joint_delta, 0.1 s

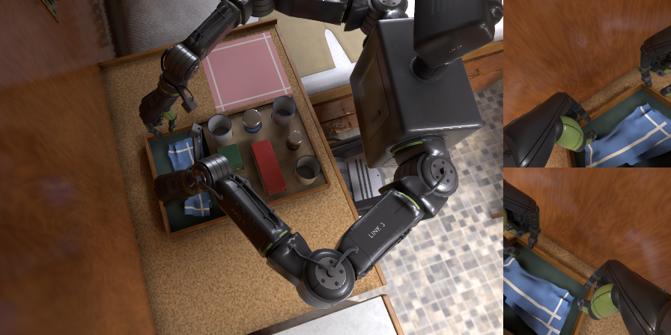R joints 89 20 -83 72 72 -62 41, 628 -17 112, -6 15 -99, 96 29 -1, 7, tips 15 31 124, 15 63 126, 6 43 74, -10 41 66, -21 39 60. L joints 104 38 -104 93 68 -60 76, 600 143 115, 3 -18 -98, -99 -14 0, 7, tips 15 -31 124, 16 -62 126, 6 -44 74, -10 -40 66, -21 -39 60. Torso joints 375. Base. Camera 428 395 969, -3 -32 -95, -100 9 0

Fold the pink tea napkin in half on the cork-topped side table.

R518591496589531486497500t500499500i500500500m500500499r500500500l501500500 L516451511532494454572501t500500500i500500499m500500500r500500500l500500500 T498 B500500500
